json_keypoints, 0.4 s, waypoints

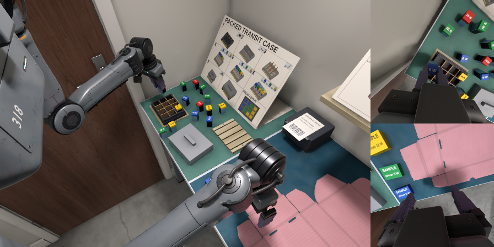R 414 -168 134, 0 0 -100, 0 -100 0, 94. L 352 455 101, 15 9 -98, 50 -87 0, 23. Base. Camera 239 -351 739, 15 64 -75, 92 -37 -13
{"right": {"points": [413.9, -168.1, 253.9, 414.0, -111.1, 133.9, 414.0, -225.1, 133.9]}, "left": {"points": [334.2, 443.9, 218.7, 362.9, 435.9, 100.5, 341.5, 473.3, 100.6]}, "base": [0.0, 0.0, 0.000]}

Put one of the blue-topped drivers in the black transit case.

{"right": {"points": [414.1, -168.1, 253.9, 414.1, -111.1, 133.9, 414.1, -225.1, 133.9]}, "left": {"points": [348.4, 435.0, 209.7, 371.6, 419.1, 91.6, 366.6, 455.9, 91.5]}, "base": [0.0, -0.2, 0.000]}
